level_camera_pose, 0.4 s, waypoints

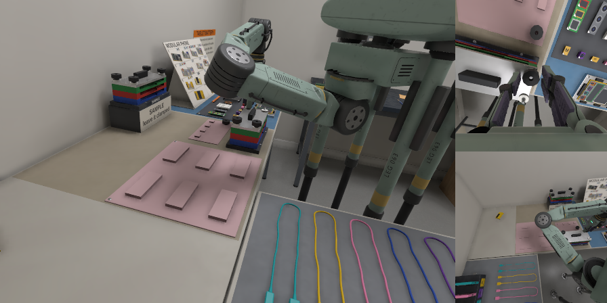R 107 274 952, 0 100 0, 1 0 100, 40. Base. Camera 381, 4 46 89, 100 -9 0
R527569488500600500501500600040 B500500500

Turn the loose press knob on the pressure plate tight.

R527569488500600500501500600023
